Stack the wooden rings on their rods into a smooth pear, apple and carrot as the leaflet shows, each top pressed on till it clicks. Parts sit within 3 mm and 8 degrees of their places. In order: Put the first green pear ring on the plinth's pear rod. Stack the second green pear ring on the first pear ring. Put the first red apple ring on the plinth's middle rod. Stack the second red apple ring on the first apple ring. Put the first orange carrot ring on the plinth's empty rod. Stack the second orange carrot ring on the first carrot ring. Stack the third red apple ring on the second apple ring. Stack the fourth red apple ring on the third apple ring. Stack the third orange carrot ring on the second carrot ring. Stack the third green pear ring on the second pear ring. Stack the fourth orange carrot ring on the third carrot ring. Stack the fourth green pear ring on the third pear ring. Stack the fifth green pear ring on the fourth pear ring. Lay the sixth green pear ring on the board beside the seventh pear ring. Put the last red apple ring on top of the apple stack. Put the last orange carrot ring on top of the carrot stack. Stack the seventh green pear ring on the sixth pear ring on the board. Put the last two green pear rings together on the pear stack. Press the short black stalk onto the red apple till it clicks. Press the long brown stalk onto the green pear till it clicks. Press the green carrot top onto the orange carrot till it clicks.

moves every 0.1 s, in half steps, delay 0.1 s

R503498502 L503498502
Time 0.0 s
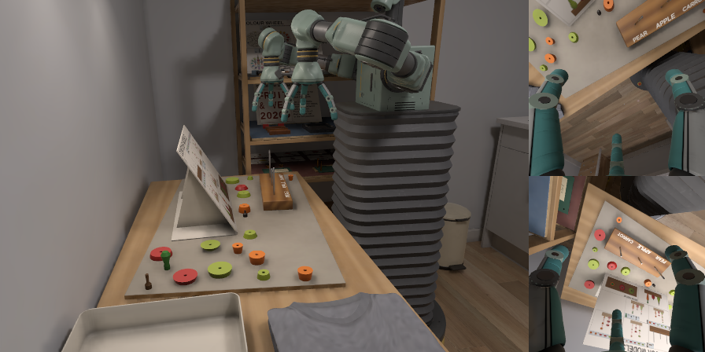C518 R505551612500600500506500400142t500418647i571541647m429541647e519502680 L529547523500600500493500600142t500582647i571459647m429459647e564501464

B499503499
B498510497
B497521495
R504496493 L504498493 B495531492
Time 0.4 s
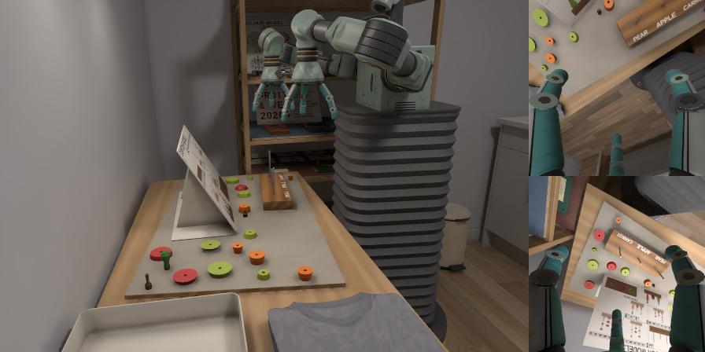C518 R506551611501600500506500400142t500418647i571541647m429541647e520502678 L529546522500600500494500600142t500582647i571459647m429459647e564501462

B493540490
B492548488
B491554486
B490558485
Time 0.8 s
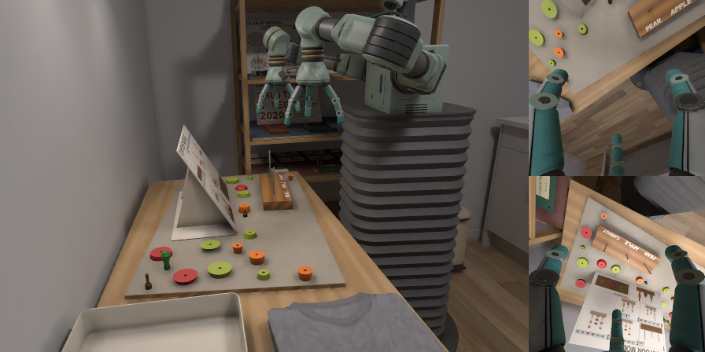C518 R511551595500600500503500400142t500418647i571541647m429541647e526502664 L531547506500600500497500600142t500582647i571459647m429459647e564501447

B490560484
B490560484
B490559485
B491556486
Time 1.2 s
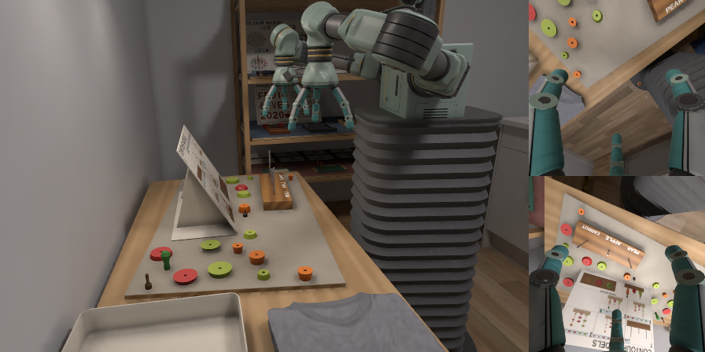C518 R516551575500600500498500400142t500418647i571541647m429541647e535502644 L533547484500600500502500600142t500582647i571459647m429459647e562501425

B492550487
B492543489
B494535491
B496526493
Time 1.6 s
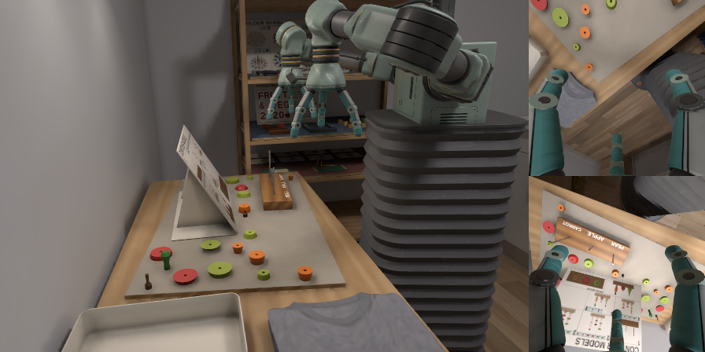C518 R520551557500600500494500400142t500418647i571541647m429541647e542502626 L533547466500600500506500600142t500582647i571459647m429459647e561500406

B497515496
B499506497
B501501492
B502499482
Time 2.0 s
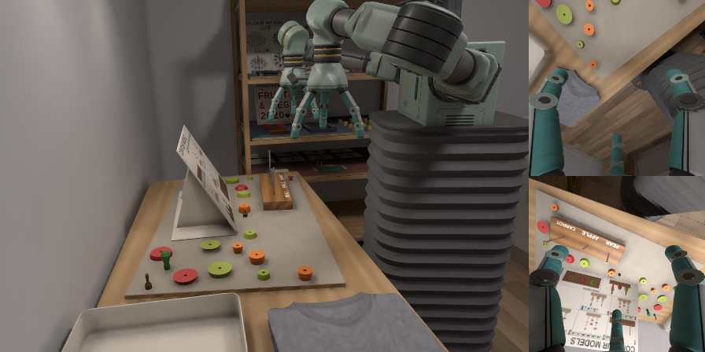C518 R521551553500600500493500400142t500418647i571541647m429541647e545502620 L533547462500600500507500600142t500582647i571459647m429459647e559500399

B502499471
B503500461
B505501451
B506501442
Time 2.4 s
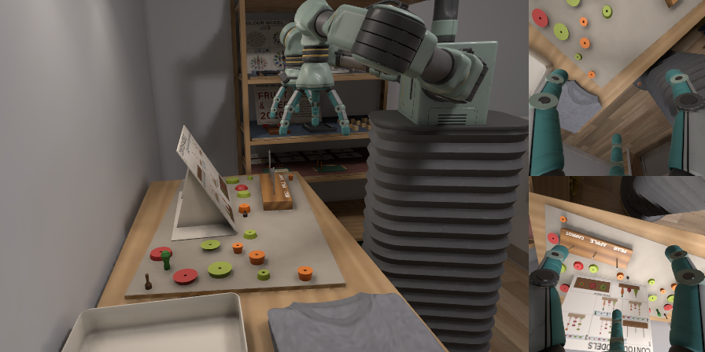C518 R524551564500600500483500401142t500418647i571541647m429541647e552502626 L527547473500600500517500599142t500582647i571459647m429459647e549501405

B506500434
B506500429
B507500425
B507500422
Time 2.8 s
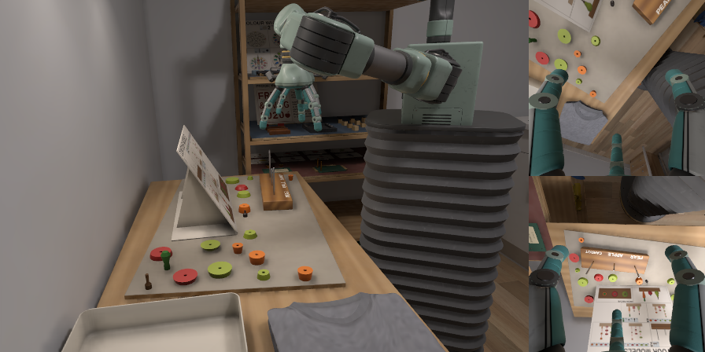C518 R531551585500600500464500407142t500418647i571541647m429541647e570502639 L516547494500600500536500593142t500582647i571459647m429459647e526501423

B507500421
B507500421
B507500424
B507500428
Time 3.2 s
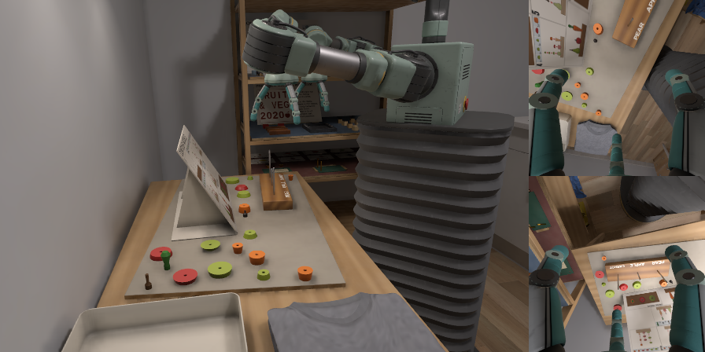C518 R546551606500600500443500418142t500418647i571541647m429541647e596502650 L510547522500600500557500582142t500582647i571459647m429459647e502501450

B506500434
B506500441
B505500449
B504500459
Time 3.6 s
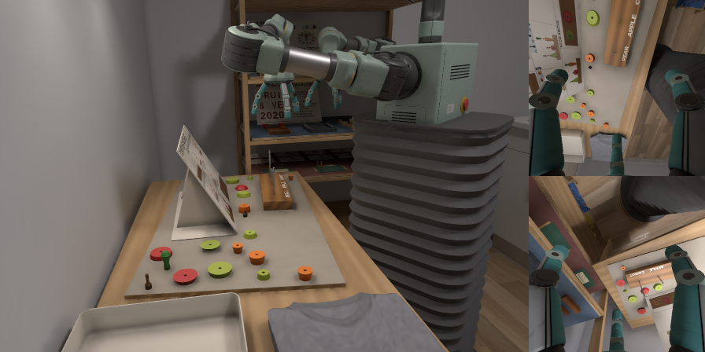C518 R561551621500600500428500430142t500418647i571541647m429541647e620502654 L510547545500600500572500570142t500582647i571459647m429459647e488501477

B502500469
B502500480
B501500491
hold
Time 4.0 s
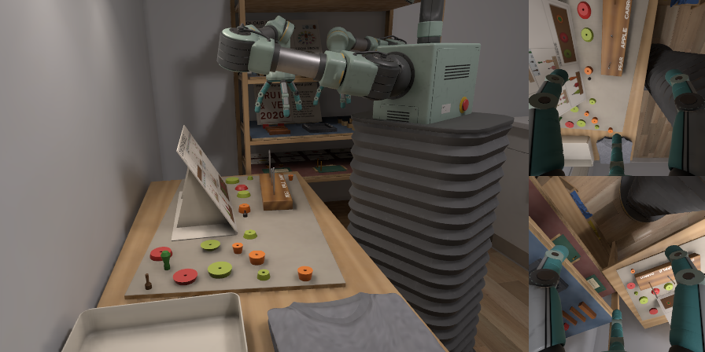C518 R569551627500600500423500437142t500418647i571541647m429541647e632502655 L511546555500600500577500563142t500582647i571459647m429459647e483500492

hold
hold
hold
hold
R521494504500492500500 L498498492500492500500t500492500i493504500m507504500
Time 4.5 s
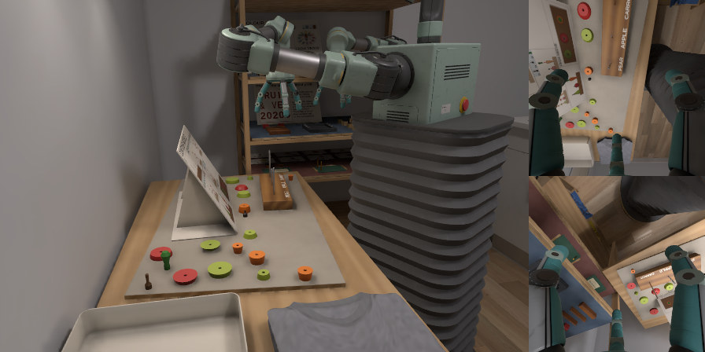C518 R569551626500600500423500437142t500418647i571541647m429541647e632502655 L511547555500600500577500564142t500582647i571459647m429459647e483501492

R544490505502482501500 L491498480500482500500t500488500i489506500m511506500
R573490511502470501500 L483496466500468500500t500489500i490506500m510506500
R594490515500460500500 L477496458500460500500t500491500i491505500m509505500
R607492516500456500500 L473496451499454502500t500494500i490506500m510506500
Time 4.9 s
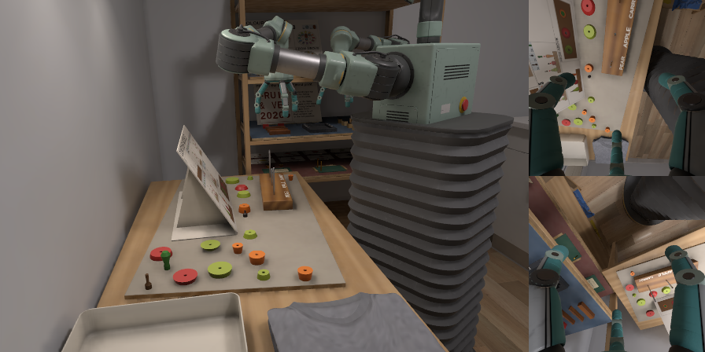C518 R574550627500600500428500431142t500418647i571541647m429541647e637501656 L509547553500600500572500570126t500571647i561465647m439465647e483501489

R611494518500454500500 L472496450499452502500t500495500i490506500m510506500
R612496519500452500500 L469498451499450502500t500495500i491505500m509505500
R612498519498452499500 L469498451500450500500t500493500i490506500m510506500
R611498518498452499500 L467498450500450500500t500492500i490506500m510506500
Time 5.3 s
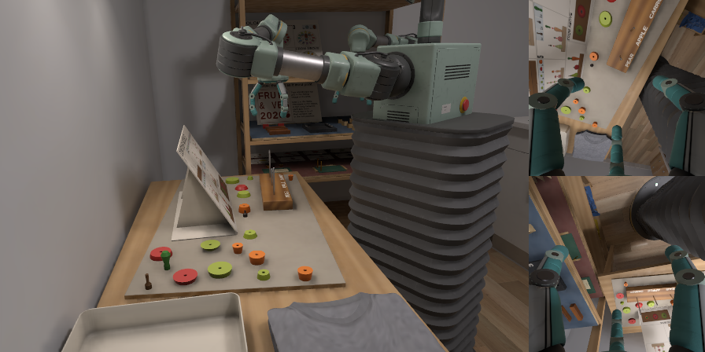C518 R591549630499600501449500414142t500418647i571541647m429541647e656501658 L504546545500600500551500586104t500564647i551471647m449471647e484504480

R609498517501454498500 L468498448500452500500t500492500i490506500m510506500
R594498515501458498500 L470500449500452500500t500492500i491505500m509505500
R577498512501466498500 L470502449499452502500t500492500i496502500m504502500
R550498507 L469502451499452502500t500491500i496502500m504502500
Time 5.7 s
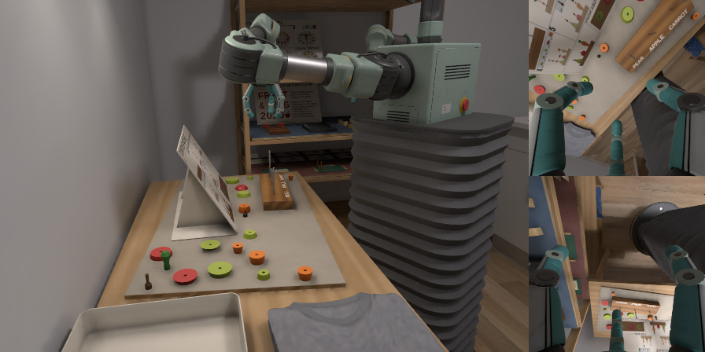C518 R609549634499600500473500404142t500418647i571541647m429541647e675501656 L498547537501600500524500597081t500554647i540477647m461477647e486507470

L467502450499452502500t500490500
L467502450500450500500t500497500i493504499m507504499
L467502450500450500500t500487497i481511494m519511494
R501496498500500500500 L470504449500450500500t500496499i496502499m503502499
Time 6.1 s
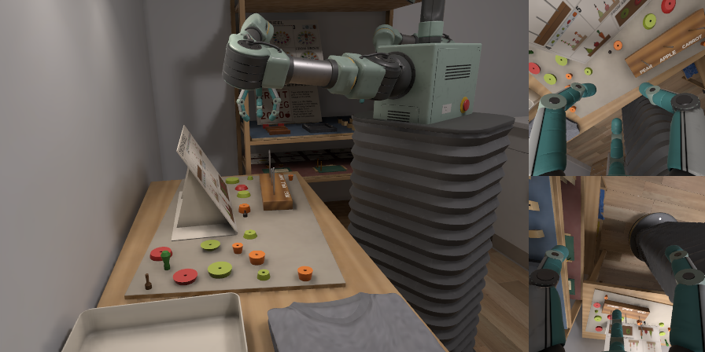C518 R615549635500600500482500402142t500418647i571541647m429541647e681502654 L493547529500600500497500600068t500544647i535479647m465479647e489510462

L470506449500452500500t500498500i505497501m495497501
L472508450499452502500
L471510452499452502500
L471510452499452502500t500501500
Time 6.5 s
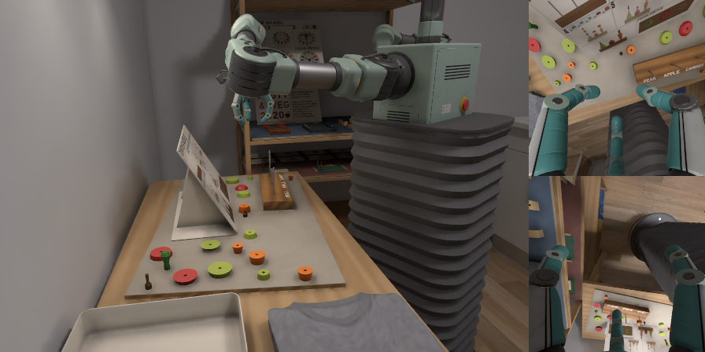C518 R615549635500600500482500402142t500418647i571541647m429541647e681502654 L487549520500600500469500595062t500540646i533481646m467481646e493513454

L469512451500450500500
L469514451500450500500
L471516452500450500500
L472518453500452500500
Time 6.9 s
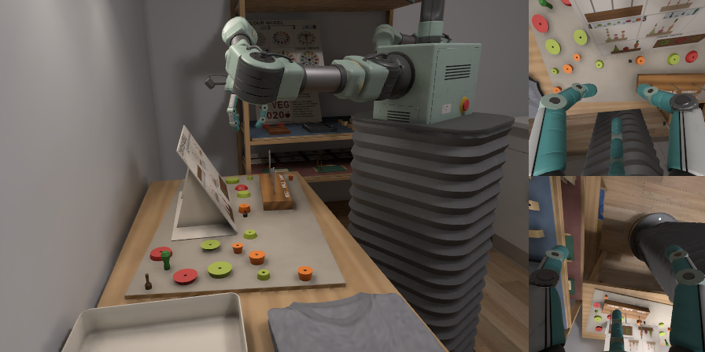C518 R615549635500600500482500402142t500418647i571541647m429541647e681502654 L482551512500600500443500582066t500541646i535479647m465479647e496516448

L472520453500452500500
L472520453499452502500
L471522455499452502500
L473524456499452502500
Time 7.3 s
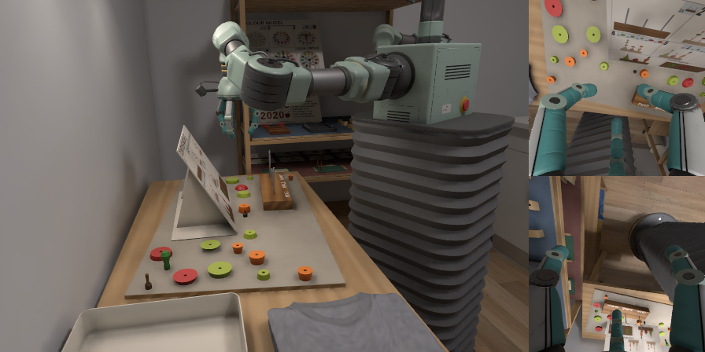C518 R615549635500600500482500402142t500418647i571541647m429541647e681502654 L477555505500600500423500563066t500541646i535479647m465479647e500519442

L474528458500450500500
L476530459500450500500
L476532459500450500500e518518483
L477536458499452502500e517520484
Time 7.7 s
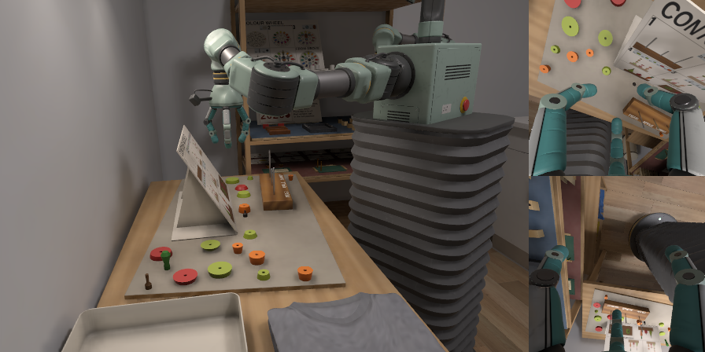C518 R615549635500600500482500402142t500418647i571541647m429541647e681502654 L472560498500600500408500539066t500541646i535479647m465479647e504521438

L475544457499456502500e517520484
R503498499 L470562449500468500500e521522480
L464586443e526524476
L462606439e524526480
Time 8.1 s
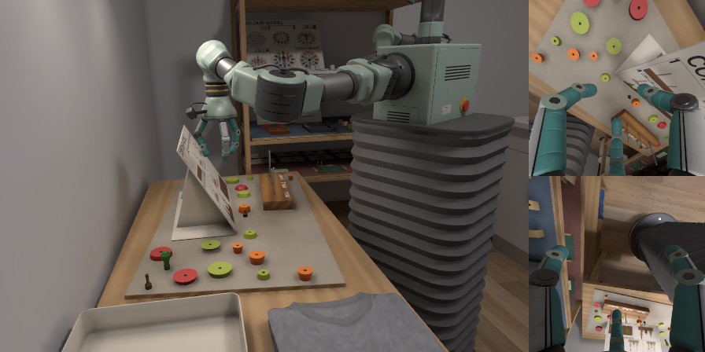C518 R615549635500600500482500402142t500418647i571541647m429541647e681502654 L467567491500600500401500515066t500541646i535479647m465479647e507525435

L464618443e522528483
L472626453
L479632461
L486634473
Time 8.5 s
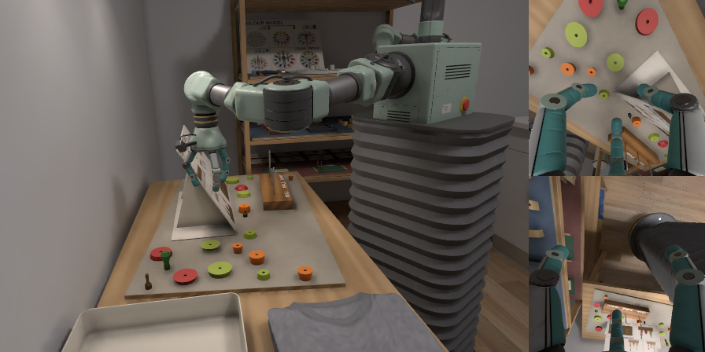C518 R615549634500600500482500402142t500418647i571541647m429541647e681501654 L461586481501600500401501512066t500541646i535479647m465479647e511529432

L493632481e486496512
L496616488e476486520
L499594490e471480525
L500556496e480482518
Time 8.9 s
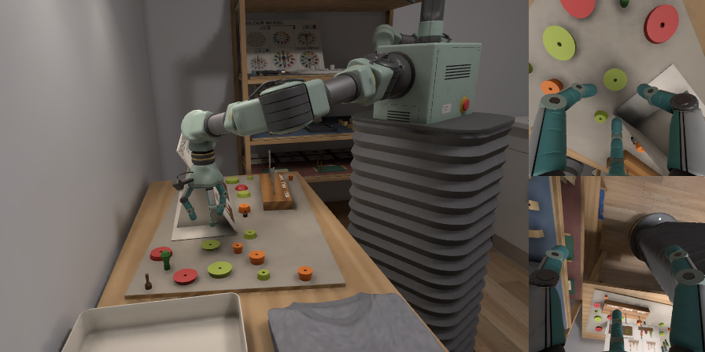C518 R615549634500600500482500402142t500418647i571541647m429541647e681502654 L459609478501600500401501512066t500541646i535479647m465479647e509529433

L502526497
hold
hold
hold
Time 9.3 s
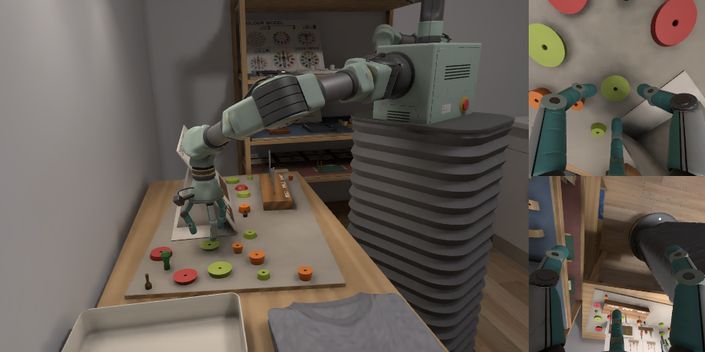C518 R615549635500600500482500402142t500418647i571541647m429541647e681502654 L458616477501600500401501512066t500541646i535479647m465479647e507527435

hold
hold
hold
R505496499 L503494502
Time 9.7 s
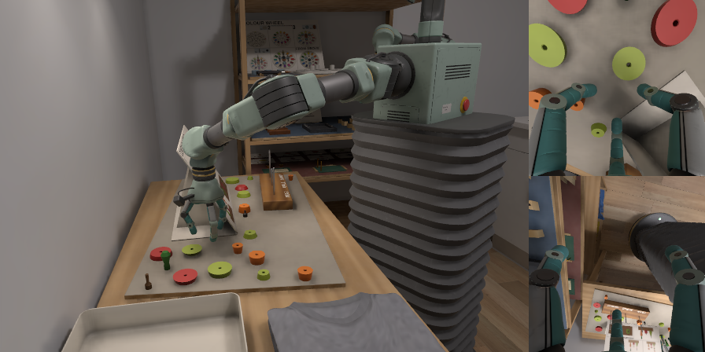C518 R615549634500600500482500402142t500418647i571541647m429541647e681502654 L458616477500600500401500512066t500541646i535479647m465479647e507527435

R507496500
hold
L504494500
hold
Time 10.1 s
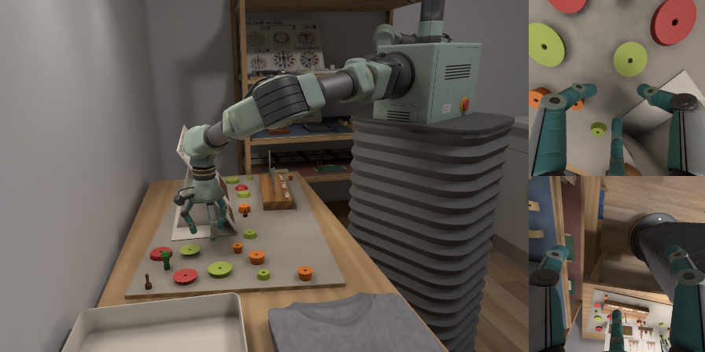C518 R615549634500600500482500402142t500418647i571541647m429541647e682502654 L458616477500600500401500512066t500541646i535479647m465479647e507527435

hold
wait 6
L499488497499508502500
L496480495499516502500e497490501
L487472490500528500500
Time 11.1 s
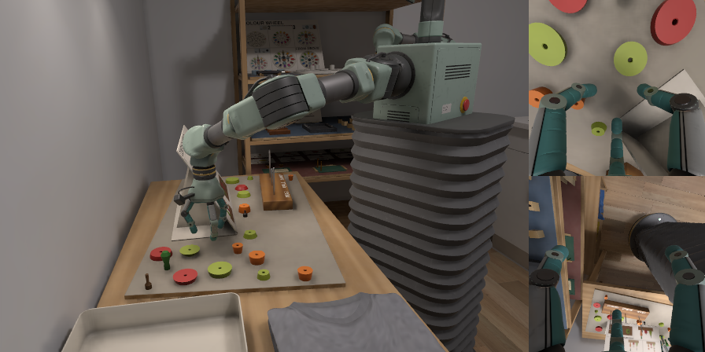C518 R615549635500600500482500402142t500418647i571541647m429541647e682502654 L458615477500600500401500513066t500541646i535479647m465479647e507527435

L477472484500536500500
L469474479500540500500
L463480475500544500500
L460486473500544500500
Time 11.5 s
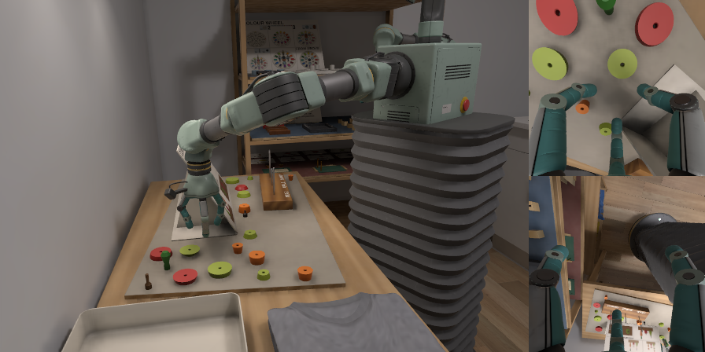C518 R615549635500600500482500402142t500418647i571541647m429541647e682502654 L455612475500600500405500531066t500541646i535479647m465479647e507525435

L460490473500544500500
L465492477499538502500
L472494481499530502500
L484496488500520500500
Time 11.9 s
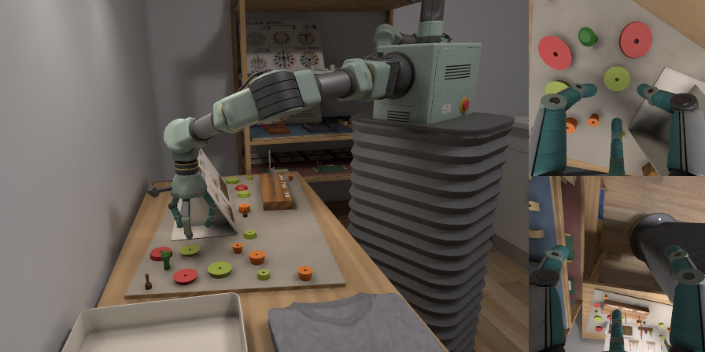C518 R615549635500600500482500402142t500418647i571541647m429541647e682502654 L448610471500600500415500553066t500541646i535479647m465479647e504524438

hold
hold
L503496499
hold
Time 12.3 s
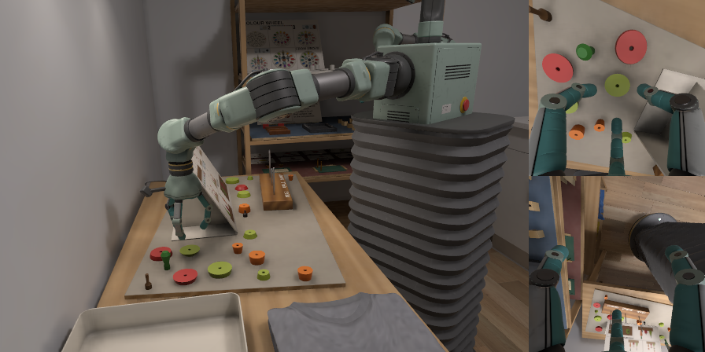C518 R615549635500600500482500402142t500418647i571541647m429541647e682502654 L446610469501600500420501560066t500541646i535479647m465479647e503524439

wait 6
L501544498
L500586500
L498592499
L498566499
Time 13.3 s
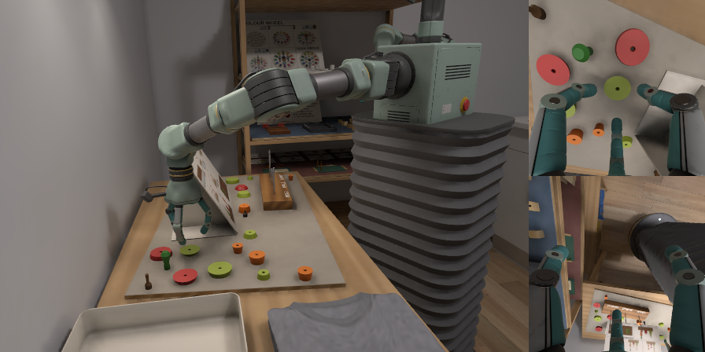C518 R615549634500600500482500402142t500418647i571541647m429541647e682502654 L446616469501600500420501560066t500541646i535479647m465479647e501524441

L501538498501500503500
L504524498
L505518499
L504516500
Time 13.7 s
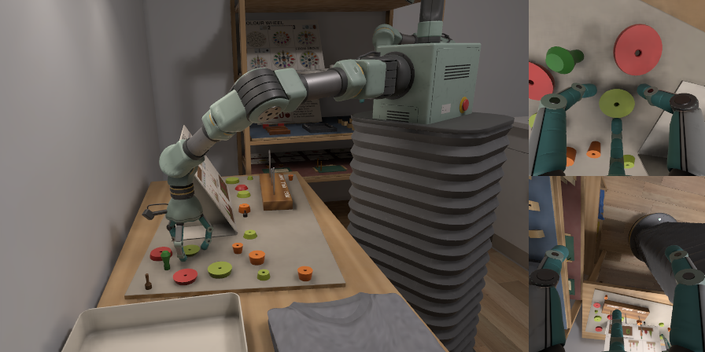C518 R615549635500600500482500402142t500418647i571541647m429541647e682502654 L445626469500600500420500560066t500541646i535479647m465479647e497525446

L503516499
hold
Lm498500501
hold
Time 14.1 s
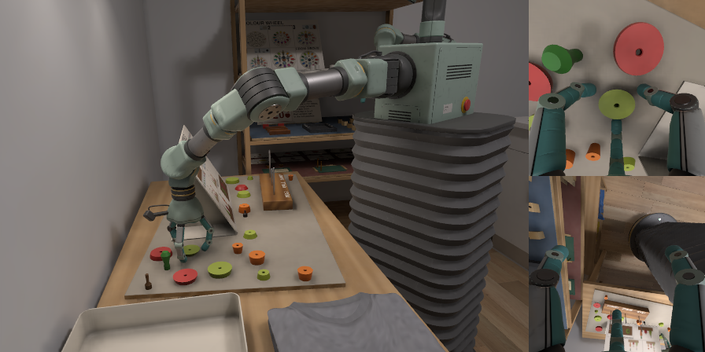C518 R616549635500600500482500402142t500418647i571541647m429541647e682502654 L445626469500600500420500560066t500541646i537479646m465479646e496525448

hold
Lt500501501m497500502
L504506498
L504494498i499500502
L504488498m497500502
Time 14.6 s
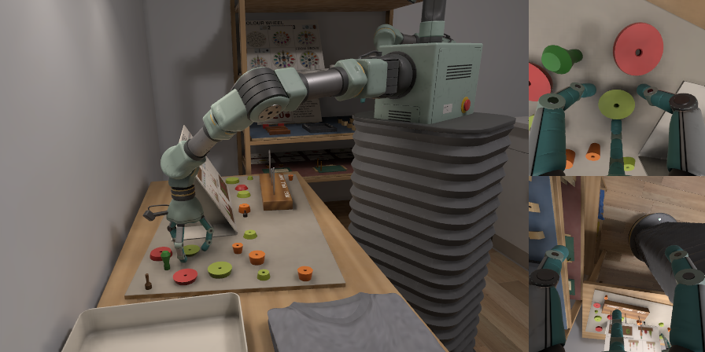C518 R616549635500600500482500402142t500418647i571541647m429541647e682502654 L445626469500600500420500560066t500541647i536479646m465479646e496525448

L503488499t500501500i499500501m496500501
hold
Li500500499m501500499
Lt500499500
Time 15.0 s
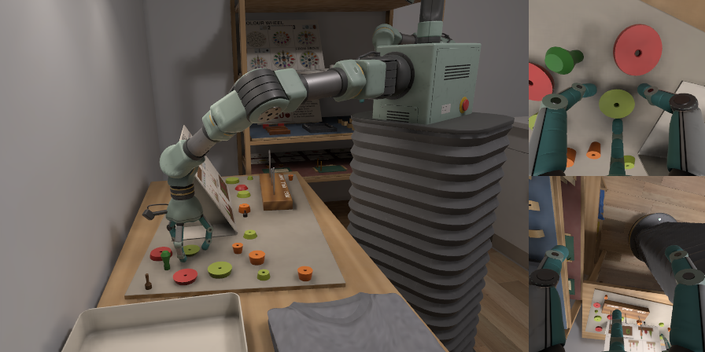C518 R615549634500600500482500402142t500418647i571541647m429541647e682502654 L445625469500600500420500560068t500542647i536479648m462479647e497525446

L503494499
Lt500495500i496503500m504502500
Lt500488500i490506500m510506500
Lt500496499i495503499m505503499
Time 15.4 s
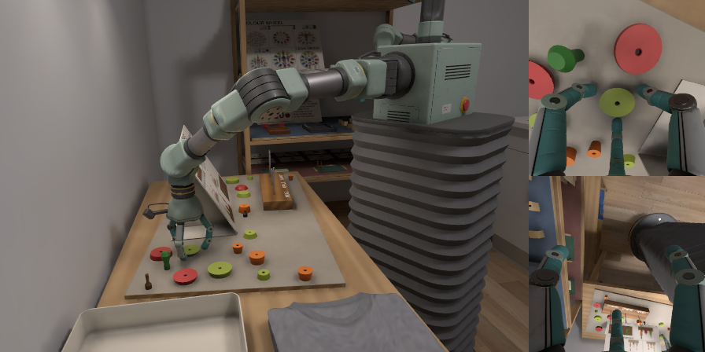C518 R615549635500600500482500402142t500418647i571541647m429541647e682502654 L445625469500600500420500560063t500539647i534480647m465480647e498525446

Lt500497500i498501500m502501500
Lt500498500i499501500m501500500
Lt500494499i494503499m506503499
Lt500493498i493504498m507504498
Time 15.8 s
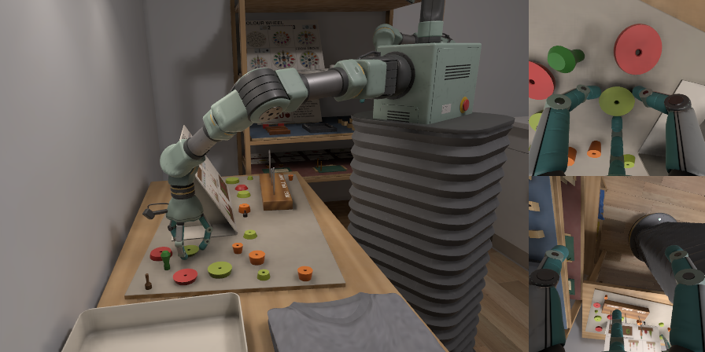C518 R615549635500600500482500402142t500418647i571541647m429541647e682502654 L445625469500600500420500560052t500533647i530483647m469483647e498525446

Lt500498500i499501500m501501500
Lt500496499i495503499m505503499
hold
Lm506503498
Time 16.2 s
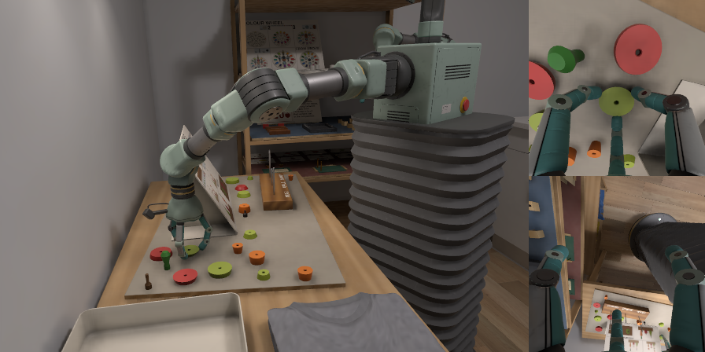C518 R615549635500600500482500402142t500418647i571541647m429541647e682502654 L445625469500600500420500560050t500532647i528483647m471483647e498525446

Li495503498
hold
hold
hold
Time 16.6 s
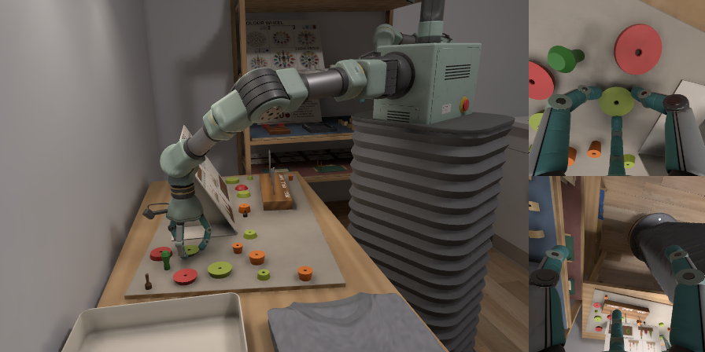C518 R615549635500600500482500402142t500418647i571541647m429541647e682502654 L445625469500600500420500560049t500532647i528484646m471483646e498525446

L503492499
L503486499
L503478499
L502468501
L502454501
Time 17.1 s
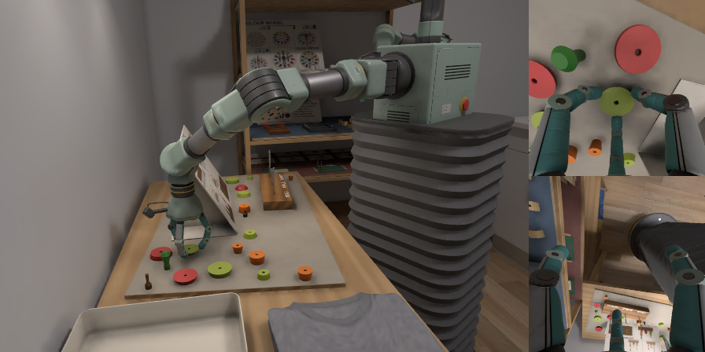C518 R615549635500600500482500402142t500418647i571541647m429541647e682502654 L445624469500600500420500560049t500532647i528484646m471483646e498524445

L503434499
L504410500
L503386499500506500500e528488465
L503368499500514500500e526486469
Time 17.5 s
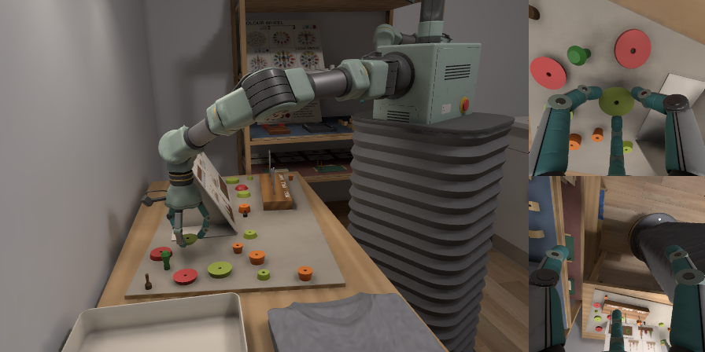C518 R615549635500600500482500402142t500418647i571541647m429541647e682502654 L445615469500600500420500560049t500532647i528484646m471483646e502524440

L503358499500520500500
L503354499498522499500
L504354500498522499500
L506356506498522499500
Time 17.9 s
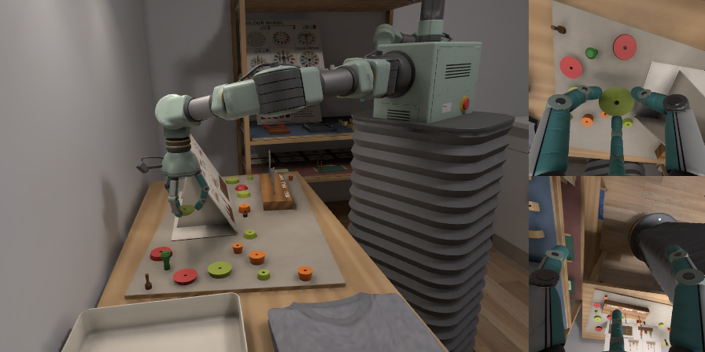C518 R615549635500600500482500402142t500418647i571541647m429541647e682501654 L445593469500600500426499567049t500532647i528484646m471483646e506522435

L522372525500522500500
L542394551500522500500
L564430579500522500500
L579462597498522499500
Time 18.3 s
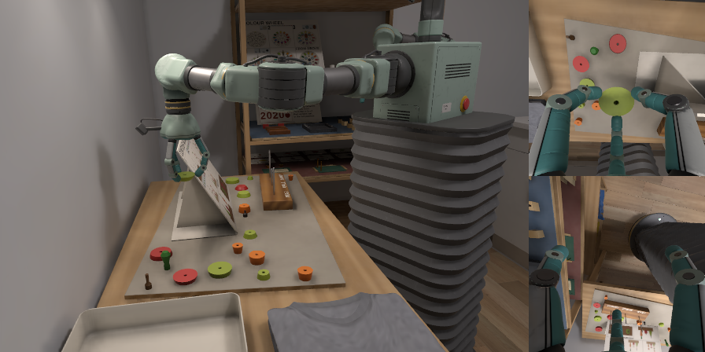C518 R615549635500600500482500402142t500418647i571541647m429541647e682501654 L448571473499600500435499576049t500532647i528484646m471483646e507519434

L588486610499522497500
L590494613501522498500e476506525
L591498616501522498500
L590498613501524498500
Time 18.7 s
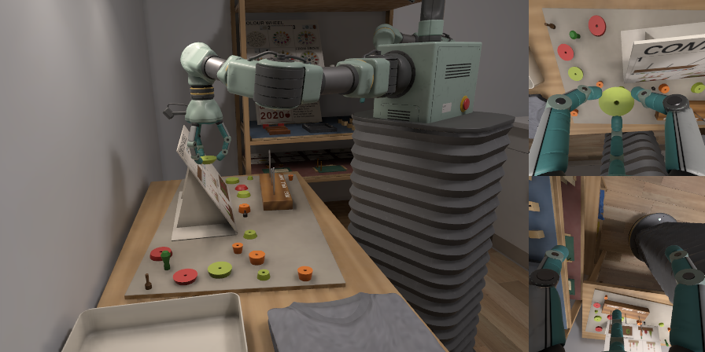C518 R615549635500600500482500402142t500418647i571541647m429541647e682501654 L461567489500600500445500584049t500532647i528484646m471483646e506518436

L590496613501524498500
L590496613501522498500
L592498614500516500500
L592498614
